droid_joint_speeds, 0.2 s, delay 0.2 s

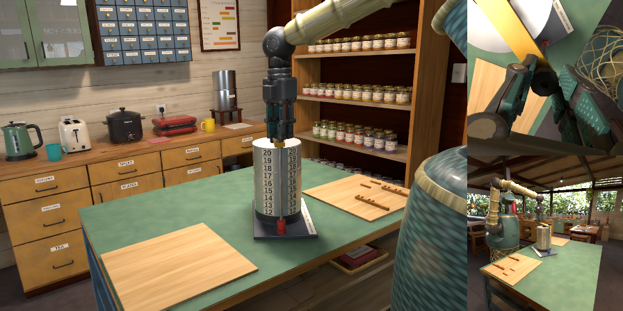R joints 167 -1 33 101 -6 -67 111, 595 73 325, 0 1 -100, -97 -24 0, 31. Torso joints 538. Camera -212 561 529, 88 -38 -27, -41 -91 -6

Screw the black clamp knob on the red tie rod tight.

[0.01, -0.01, 0.02, 0.00, -0.01, -0.01, 0.03, 0.59, 0.000]
